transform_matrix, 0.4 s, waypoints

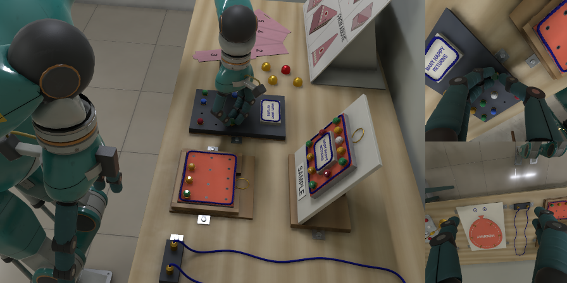R 359 -415 264, 0 0 -100, 0 100 0, 126, tips 0 -75 146, 12 74 147, -12 74 147. L 482 88 39, 1 0 -100, -67 -74 -1, 6, tips 0 13 145, 12 -11 146, -12 -10 147. Base. Camera 544 -755 744, -9 73 -68, 99 15 3
right matrix: -1.000 0.000 0.000 0.359 0.000 1.000 0.000 -0.415 0.000 0.000 -1.000 0.264; gripper: 0.126; thumb: 0.000 -0.075 0.146; index: 0.012 0.074 0.147; middle: -0.012 0.074 0.147
left matrix: 0.741 -0.672 0.006 0.482 -0.672 -0.741 0.002 0.088 0.003 -0.006 -1.000 0.039; gripper: 0.006; thumb: 0.000 0.013 0.145; index: 0.012 -0.011 0.146; middle: -0.012 -0.010 0.147
base: 0.000 0.000 0.000

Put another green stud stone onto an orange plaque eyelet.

left matrix: 0.741 -0.671 0.007 0.482 -0.671 -0.741 0.003 0.088 0.004 -0.007 -1.000 0.059; gripper: 0.004; thumb: 0.000 0.011 0.145; index: 0.012 -0.009 0.147
